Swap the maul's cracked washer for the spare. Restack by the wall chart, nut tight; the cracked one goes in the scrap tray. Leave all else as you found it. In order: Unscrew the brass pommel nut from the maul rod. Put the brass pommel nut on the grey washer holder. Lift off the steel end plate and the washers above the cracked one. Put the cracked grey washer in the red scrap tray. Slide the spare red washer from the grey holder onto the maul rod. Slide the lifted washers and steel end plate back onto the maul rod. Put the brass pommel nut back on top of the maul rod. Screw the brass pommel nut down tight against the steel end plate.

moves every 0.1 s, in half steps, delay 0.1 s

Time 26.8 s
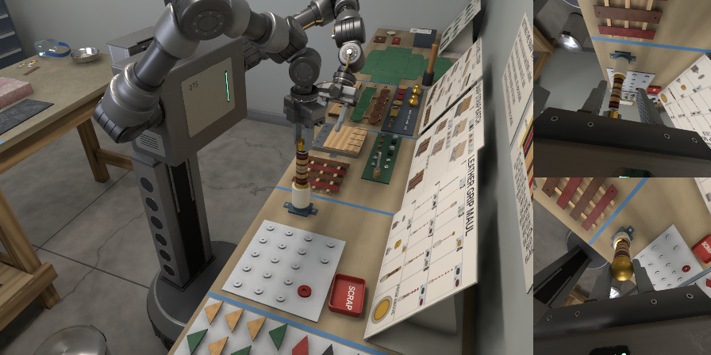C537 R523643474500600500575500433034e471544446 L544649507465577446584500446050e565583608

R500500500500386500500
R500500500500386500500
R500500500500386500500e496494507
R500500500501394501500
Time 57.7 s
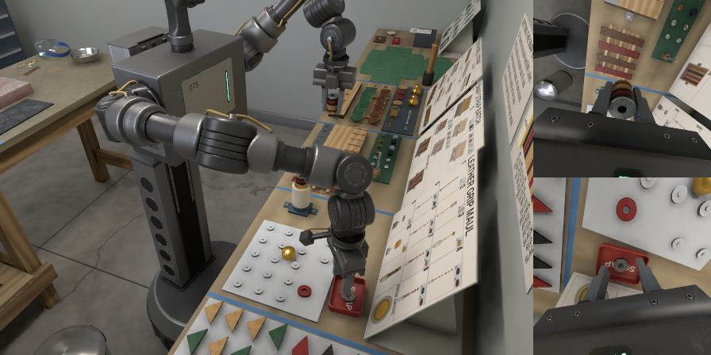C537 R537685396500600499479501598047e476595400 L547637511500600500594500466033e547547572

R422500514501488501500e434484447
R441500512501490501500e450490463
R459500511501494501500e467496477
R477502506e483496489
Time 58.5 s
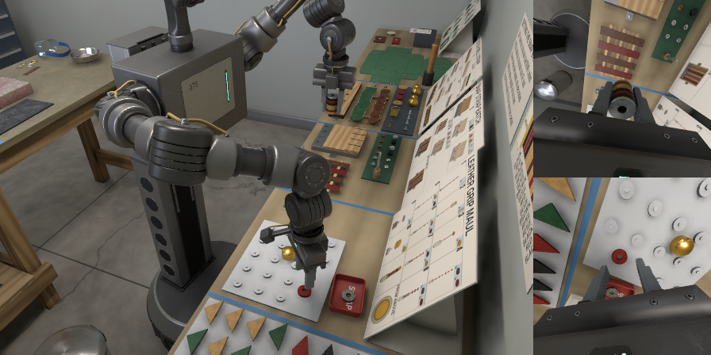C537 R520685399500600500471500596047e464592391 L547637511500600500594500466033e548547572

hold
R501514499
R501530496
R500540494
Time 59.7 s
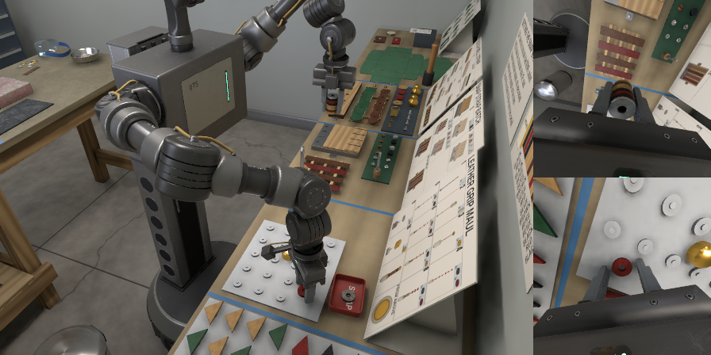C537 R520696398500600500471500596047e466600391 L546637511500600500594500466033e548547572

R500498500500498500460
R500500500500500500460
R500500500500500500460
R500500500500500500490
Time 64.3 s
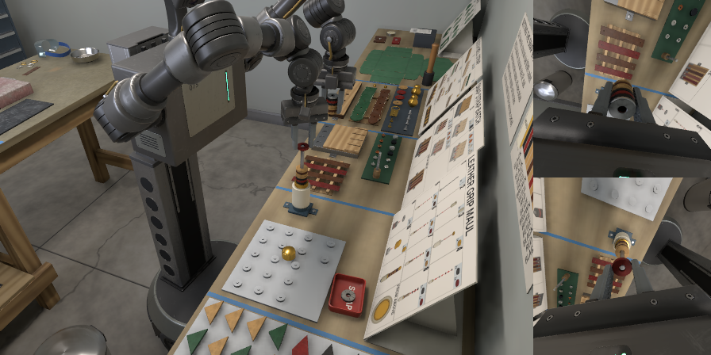C537 R523643474500600500401500484032e478557433 L546637511500600500594500466033e547547572

R497500500
hold
hold
hold
R500514500
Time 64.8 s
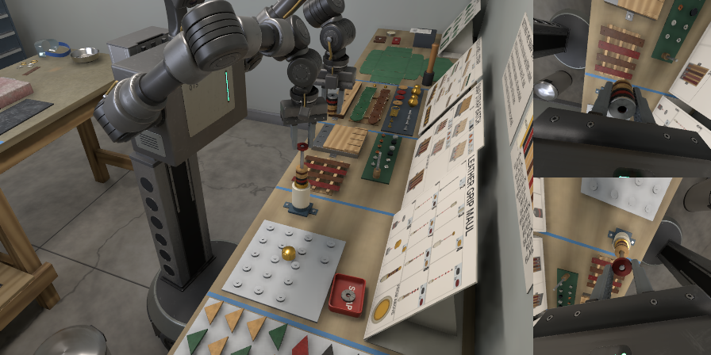C537 R523643474500600500401500484032e478557433 L546637511500600500594500466033e547547572

R500528500
R500542500
R500546500
R500544500
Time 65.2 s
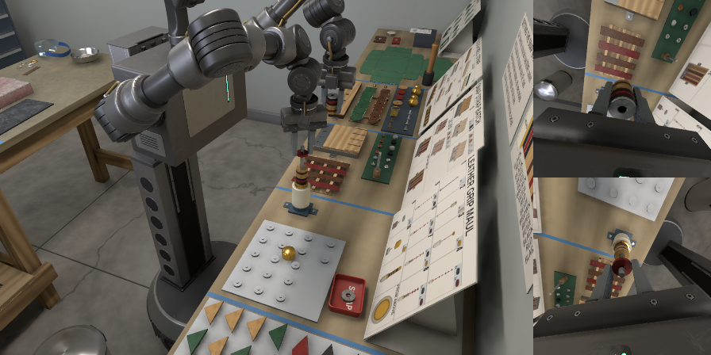C537 R523651474500600500401500484032e481562431 L546637511500600500594500466033e547547572

R499540499
R499534499
R500524500
R499516501
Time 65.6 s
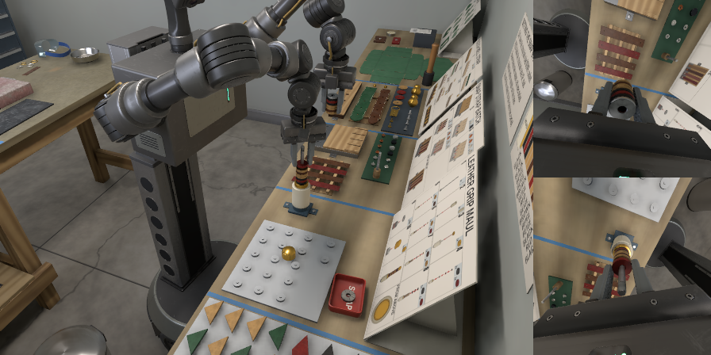C537 R523658474500600500401500484032e484566430 L546637511500600500594500466033e547547572

R500508500500500500514
hold
hold
hold
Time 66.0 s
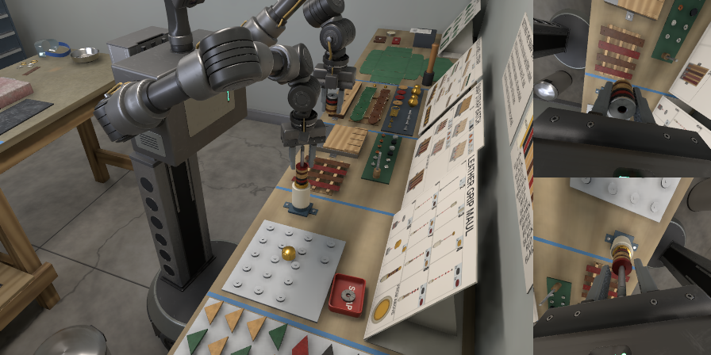C537 R523660474500600500401500484046e485567430 L546637511500600500594500466033e547547572

R500498497
R502498480
R505500457500498500500
R499500438500490500500
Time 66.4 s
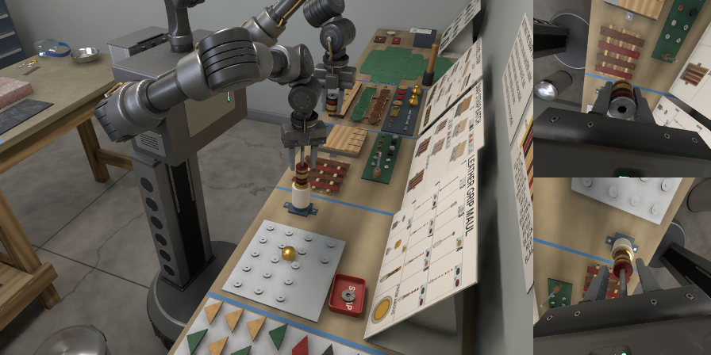C537 R524659470500600500401500483046e483567428 L546637511500600500594500466033e547547572

R492500428500480500500e470492457 L499500496
R482500430500470500500e464488457 L488500483
R473502435500464500500 L475500465
R472510437499462499500 L461502440
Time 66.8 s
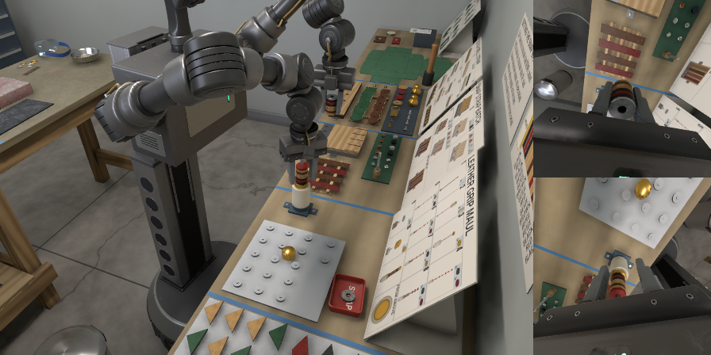C537 R520660456500600500407500464046e476566418 L544637508500600500594500466033e547546568

R476520438500462500500 L451504422
R482528444500462500500 L443504412e473498413
R485534449500462500500 L442504408e467498410
R487540456500462500500 L442504410e466504411
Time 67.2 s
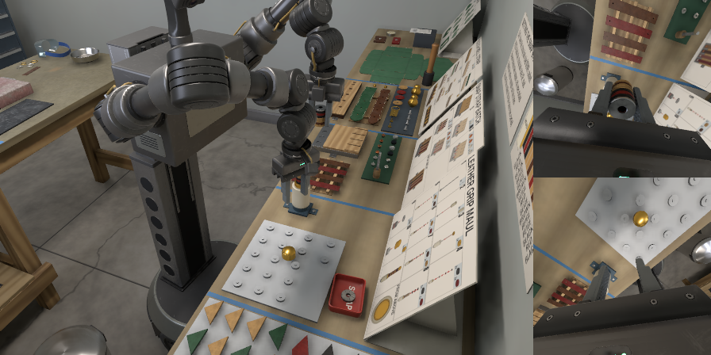C537 R516665443500600500421500439046e471568410 L533638490500600501594500466033e542546550

R488544458500460500500 L446504417e465508419
R489548456500460500500 L456504433e469508437
R489550454500462500500 L470502454
R491550455499464499500 L484500476
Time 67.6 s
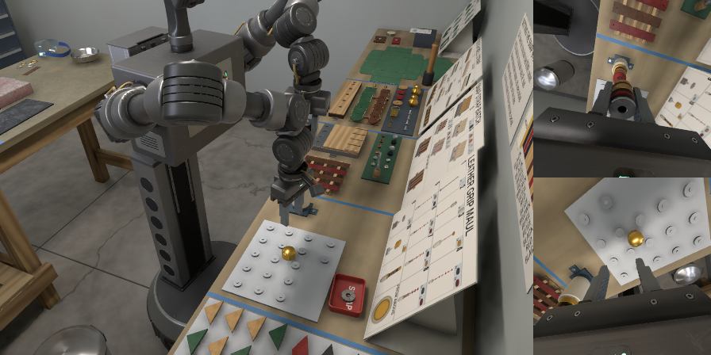C537 R514675434500600501442500419046e469574404 L523638475500600501594500466033e535548536

R491548461499464499500 L496500493
R494536469500470500500e494536475
R494526477500480500500e494532477
R497514489500490500500e496518487
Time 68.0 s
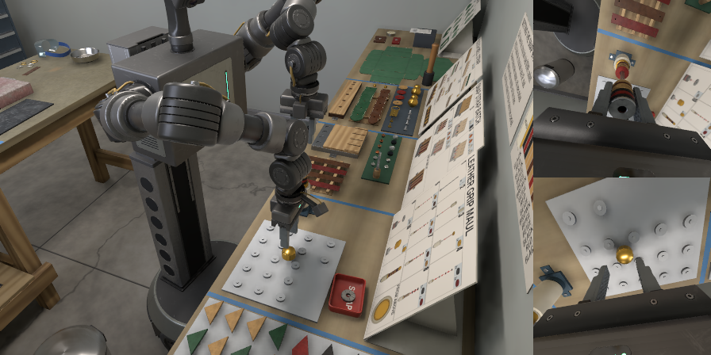C537 R512684427500600500460500408046e468581399 L523639474500600500594500466033e535548535

R499504496
hold
hold
hold
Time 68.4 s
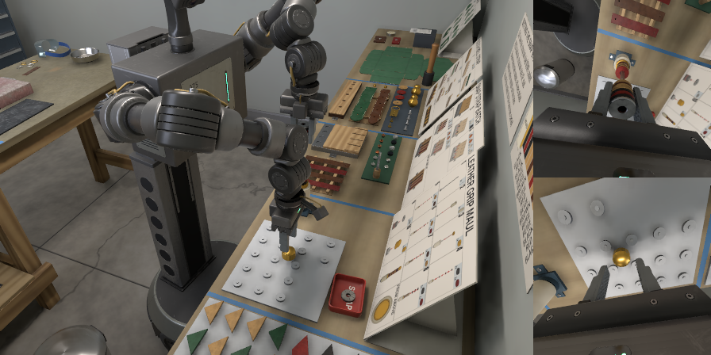C537 R512684426500600500462500408046e468582398 L523638474500600500594500466033e535548535

hold
R500516500 L500508500
R500530500 L500516500
R501538501 L500518500
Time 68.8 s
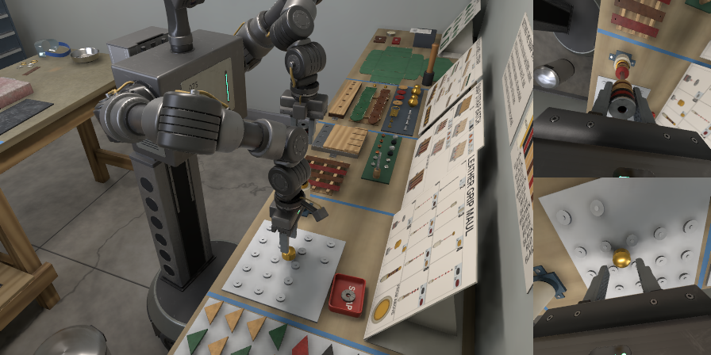C537 R512687426500600500462500408046e469584398 L523640474500600500594500466033e535549534

R501538501 L500514500
R499534501 L500512500
R499526501 L500510500
R500516500
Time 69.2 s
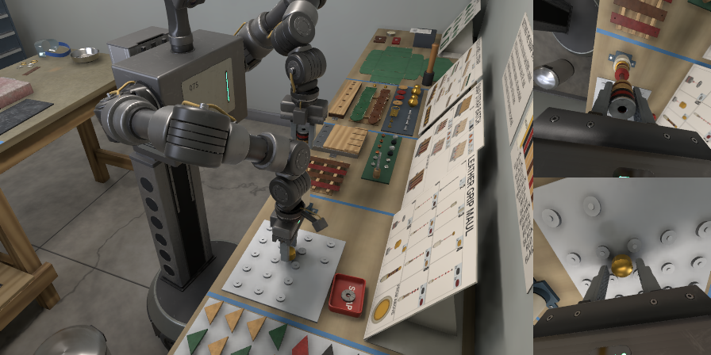C537 R512695426499600500462500408046e471589398 L523643474500600500594500466033e536551533

R500508500
hold
hold
R500498500500500500460
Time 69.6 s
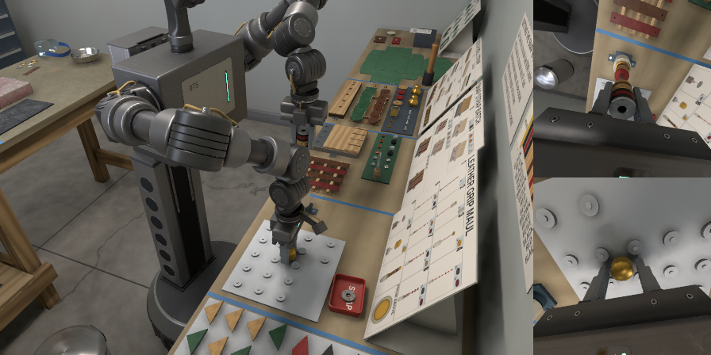C537 R512696426500600500461500408046e471590398 L523643474500600500594500466033e537551533

R500498500500500500460
R500500500500500500460
hold
hold
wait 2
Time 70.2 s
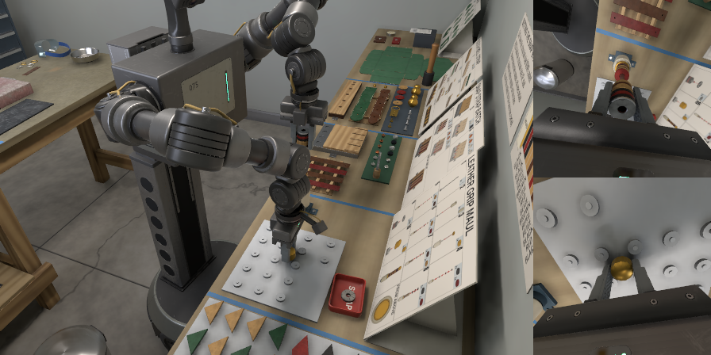C537 R512695426499600500462500408034e471590398 L523643474500600500594500466033e536551533

L500518500
L500538500
L499552501
L500552500
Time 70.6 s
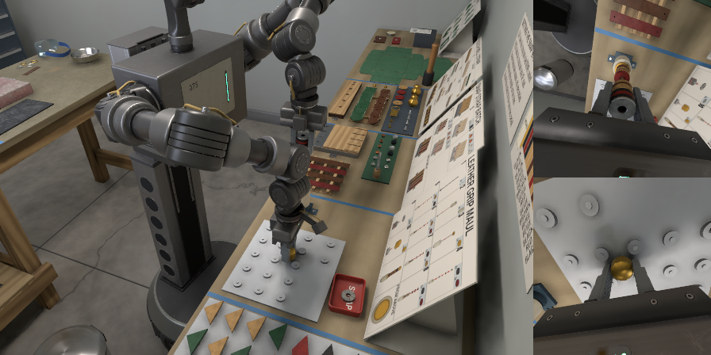C537 R512695426499600500462500408034e471590398 L523650474500600500594500466033e539555531

L500544500e510520484
L500532500
L499518501
L500510500500500500517
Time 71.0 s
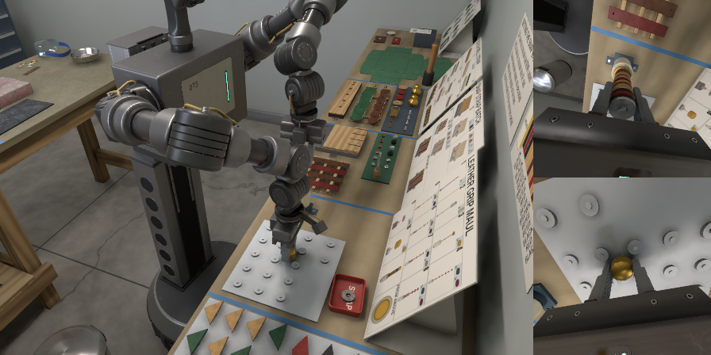C537 R512695426500600500461500408034e471590398 L523657474500600500594500466033e541558528

hold
hold
hold
R500498500
R500486500500494500500
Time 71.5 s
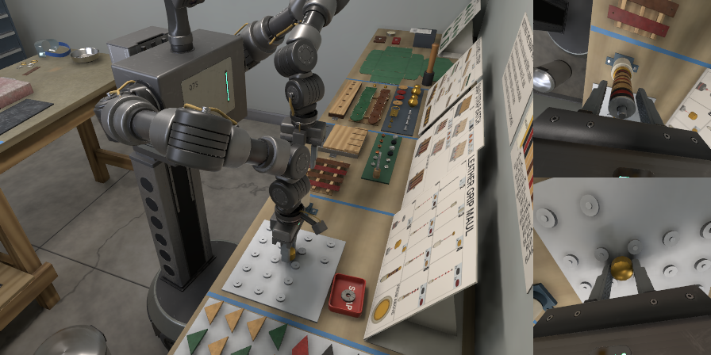C537 R512695426499600500462500408034e471590398 L523658474500600500594500466050e541559528

R501468501500486500500
R500444506500476500500
R502428510500470500500e485442513 L499498504497500500500
R503422517500466500500e486436520 L502500513493504502500
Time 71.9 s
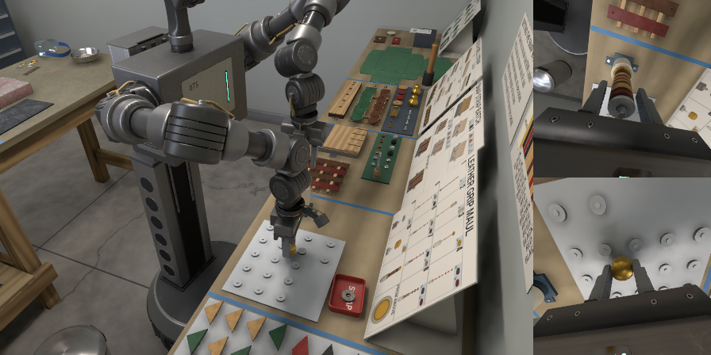C537 R512687427500600500474500404034e469582399 L523658474500600500594500466050e541559528

R505424527500464500500e491440524 L507500524490508504500
R508426535500464500500e495444528 L515498539485510507500
R511428541500464500500 L521496548478512509500
R511428546500464500500 L526492553473514513500
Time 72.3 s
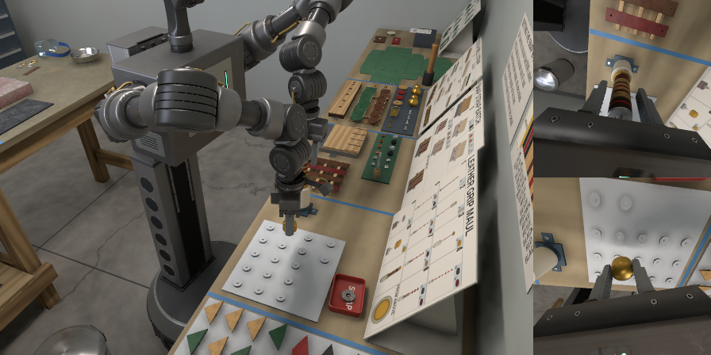C537 R514671433500600500500500400034e467569405 L525658480496600491592500460050e550559542

R511428546500464500500 L529488553472512515500
R509428545500464500500 L533484552471508516500
R508430544500464500500 L535480550471508516500e543536642
R509432545500464500500 L538478550471508516500e532542645
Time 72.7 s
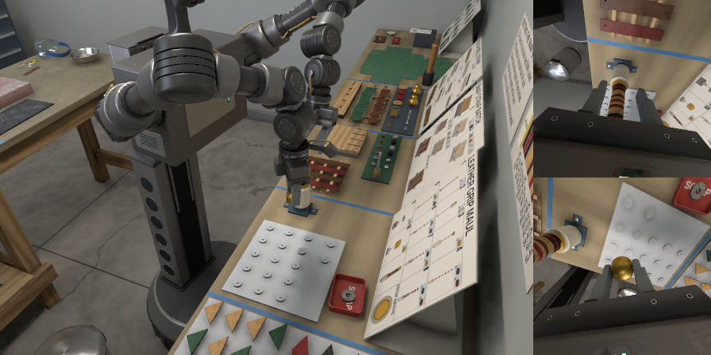C537 R516656442500600500527500404034e466559413 L532655491484594471588501453050e562566570

R511434546500464500500 L538476550471508516500e524552642
R512440551500464500500 L538476550472506517500e515558637
R514452555500466503500 L535478547473506516500e503556620
R515462562501464501500 L529482536479506513500e497546592
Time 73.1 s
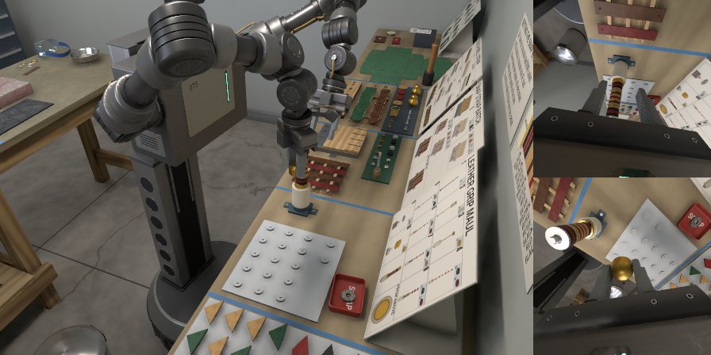C537 R518643453500600500551500414034e467551423 L540650502471583453586500448050e565577599

R514472566500464500500 L519488524485504510500e495536559
R514482566500466500500 L509494511e496518530
R514492566500468500500 L501498501497500500500e499504510
R512496556501474499500
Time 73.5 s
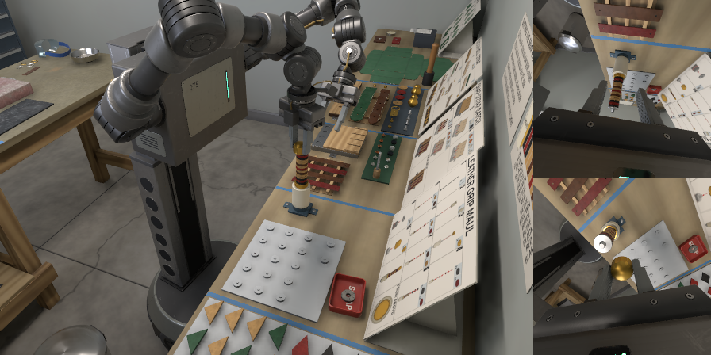C537 R521638467499600500572500430034e471548434 L543648506465577446584500446050e565582607

R509498542501482499500 L500500500500500500500
R505500521500490500500
R500500506
hold
